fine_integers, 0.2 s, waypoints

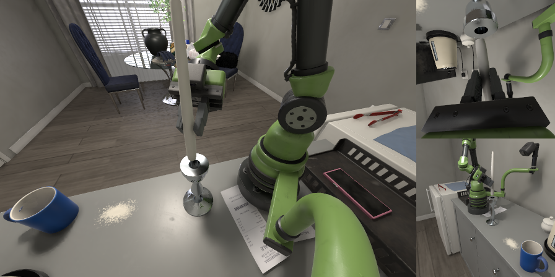R 167 144 267, -23 79 -57, -96 -30 -2, 19. Camera 41 306 415, 37 -66 -66, -87 -49 0
16694,14408,26743,-19149,14002,9909,1879

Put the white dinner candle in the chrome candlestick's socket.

16445,14293,26628,-19089,13959,10146,35
